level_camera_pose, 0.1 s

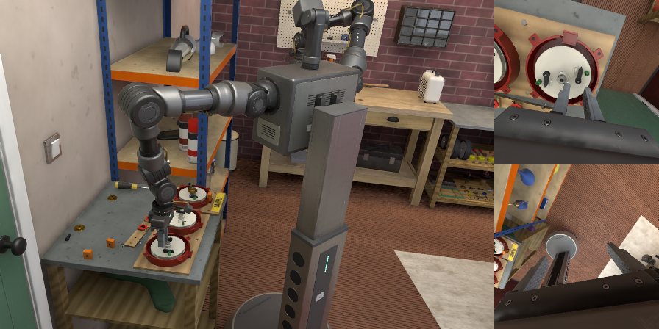R 282 497 1943, 0 100 0, 77 0 63, 110. L -226 864 1135, -1 100 0, -13 0 -99, 25. Base. Camera 949, 3 44 90, 100 -7 0
R571624736500600500577500563110 L444716534499600500487500401025 B500500500

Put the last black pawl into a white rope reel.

R570624736 L433716536492600500488499401052
